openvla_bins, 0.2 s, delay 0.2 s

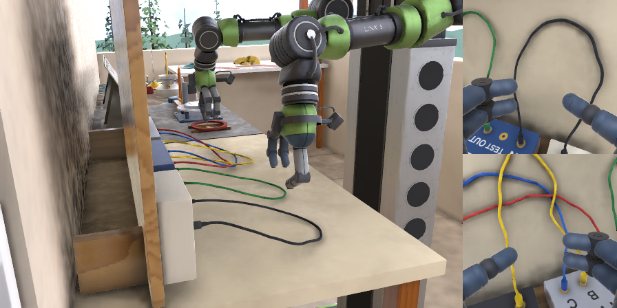R -62 -92 1210, 10 100 0, 27 -3 -96, 45, tips 0 -32 130, 12 31 131, -12 31 131. L 95 41 787, -12 81 58, 21 59 -78, 45, tips 0 32 130, 12 -30 131, -12 -30 131. Base. Camera 395, -3 -95 -30

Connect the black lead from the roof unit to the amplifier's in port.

124 125 136 130 129 128 91 128 128 128 128 128 128 128 128 128 128 128 128 128 128 128 91 128 128 128 128 128 128 128 128 128 128 128 128
